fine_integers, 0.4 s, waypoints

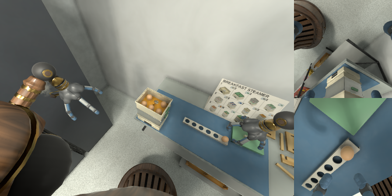R 495 -503 955, 10 14 -98, -91 41 -4, 169, tips 0 -142 158, 140 0 160, 0 47 179, -47 0 179. L 419 476 1095, 9 -26 -96, 44 88 -20, 195, tips 0 110 179, 110 0 179, 0 -110 179, -110 0 179. Base. Camera 106 16 1692, 60 14 -79, 22 -98 0
49547,-50315,95526,-16191,24951,947,16889,0,-14157,15811,14018,-14,16050,-1,4692,17914,-4678,-34,17870,41928,47608,109537,6572,29036,-3523,19540,0,10976,17882,10984,-1,17878,-2,-10982,17880,-10983,0,17879,0,0,0

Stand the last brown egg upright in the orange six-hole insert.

49500,-50696,87225,-15413,25324,672,16943,0,-14200,15817,14016,-14,16055,-8,4723,17922,-4687,-26,17865,41932,47635,109526,6569,29033,-3544,19540,0,10976,17883,10985,0,17878,-2,-10982,17880,-10982,0,17879,-8,11,-1
